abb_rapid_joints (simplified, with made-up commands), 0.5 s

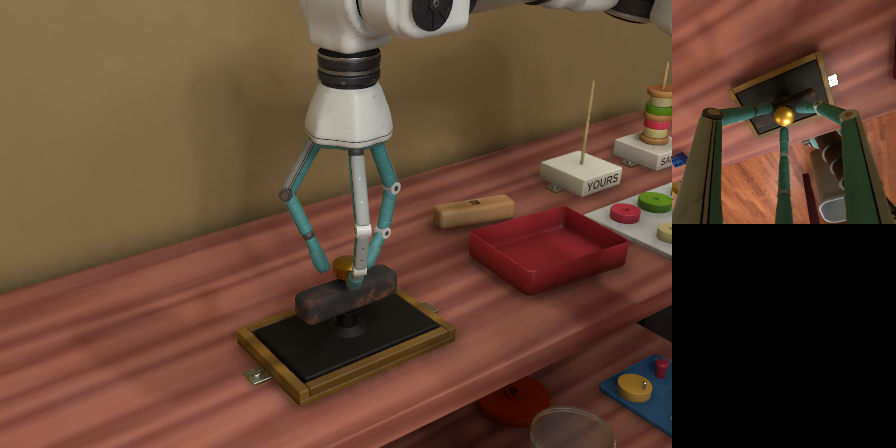R joints 106 14 -88 109 102 -91 -119, 483 99 97, 0 1 -100, -82 -57 0, 40, tips 0 -27 199, 23 14 200, -23 13 199. Torso joints 292. Camera -106 564 526, 71 -54 -45, -61 -79 0
MoveAbsJ [106.0,14.0,-87.5,109.5,101.9,-91.0,-118.6], v10, fine, tool0;
g_MoveTo 40.0;
Set_thumb [0.0,-26.7,199.1];
Set_index [22.6,13.6,199.9];
Set_middle [-22.5,13.3,199.3];
Set_torso [292.3];

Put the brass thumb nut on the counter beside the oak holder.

MoveAbsJ [109.8,13.8,-91.8,109.5,104.2,-86.6,-54.4], v40, fine, tool0;
g_MoveTo 40.2;
Set_thumb [0.0,-26.7,199.0];
Set_index [22.8,13.6,199.8];
Set_middle [-22.8,13.9,199.4];
Set_torso [294.3];
